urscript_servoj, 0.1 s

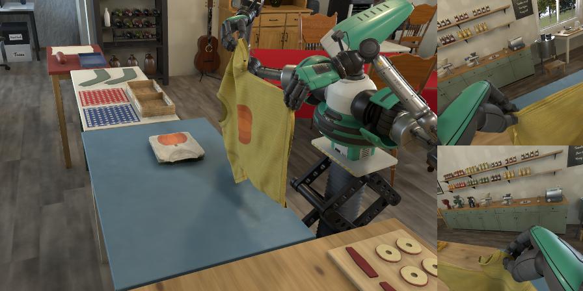R joints 84 54 -18 115 90 -84 70, 436 -147 1323, 12 76 -64, 98 -1 18, 0, tips 17 44 122, 21 59 125, 4 57 125, -13 52 122, -28 55 109. L joints 104 74 -47 123 91 -81 57, 435 199 1251, 23 -37 -90, -97 1 -25, 0, tips 14 -39 126, 24 -49 125, 4 -51 127, -13 -47 122, -28 -49 110. Torso joints 234. Base. Camera 989 1004 1596, -36 -81 -46, -92 38 4
servoj([1.4616, 0.9499, -0.3189, 2.0146, 1.5705, -1.4605, 1.2230]) # right
rq_move(255) # right
set_thumb([0.017, 0.044, 0.122]) # right
set_index([0.021, 0.059, 0.125]) # right
set_middle([0.004, 0.057, 0.125]) # right
set_ring([-0.013, 0.052, 0.122]) # right
set_little([-0.028, 0.055, 0.109]) # right
servoj([1.8115, 1.2895, -0.8289, 2.1505, 1.5846, -1.4079, 0.9881]) # left
rq_move(255) # left
set_thumb([0.014, -0.039, 0.126]) # left
set_index([0.024, -0.049, 0.125]) # left
set_middle([0.004, -0.051, 0.127]) # left
set_ring([-0.013, -0.047, 0.122]) # left
set_little([-0.028, -0.049, 0.110]) # left
set_torso([0.234])
set_base([0.000, 0.000, 0.0000])

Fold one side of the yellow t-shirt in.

servoj([1.4626, 0.9507, -0.3179, 2.0165, 1.5718, -1.4617, 1.2252]) # right
set_thumb([0.017, 0.055, 0.117]) # right
set_index([0.021, 0.048, 0.121]) # right
set_middle([0.004, 0.053, 0.123]) # right
servoj([1.8113, 1.2928, -0.8276, 2.1535, 1.5869, -1.4074, 0.9886]) # left
set_thumb([0.018, -0.064, 0.116]) # left
set_index([0.020, -0.037, 0.121]) # left
set_middle([0.005, -0.044, 0.123]) # left
set_little([-0.028, -0.048, 0.110]) # left
set_base([0.000, 0.000, -0.0002])
